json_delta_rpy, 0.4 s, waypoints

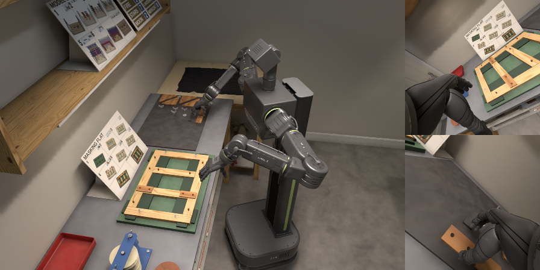R 296 -483 58, 0 0 -100, 90 -43 0, 48, tips 13 9 105, 20 69 105, 5 70 106, -8 34 55, -18 33 50. L 421 330 284, 0 0 -100, -96 26 0, 81, tips 13 10 103, 18 -89 104, 3 -90 105, -11 -90 102, -24 -88 86. Base. Camera 677 1287 1243, -18 -78 -60, -97 24 -3

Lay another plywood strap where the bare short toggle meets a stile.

{"right": {"position": {"x": 0.9, "y": 1.9, "z": -33.1}, "rotation": {"roll": -0.1, "pitch": 0.2, "yaw": -0.5}, "thumb": {"thumb_x": 0.0, "thumb_y": -0.3, "thumb_z": 0.0}, "index": {"index_x": 0.0, "index_y": -0.5, "index_z": 0.0}, "middle": {"middle_x": 0.0, "middle_y": -0.8, "middle_z": 0.0}, "ring": {"ring_x": 0.0, "ring_y": 0.0, "ring_z": -0.7}, "little": {"little_x": 0.1, "little_y": 0.0, "little_z": 0.1}}, "left": {"position": {"x": -0.2, "y": 0.2, "z": 0.0}}, "base": {"forward": -0.1, "left": -0.1, "turn_left": 0.0}}
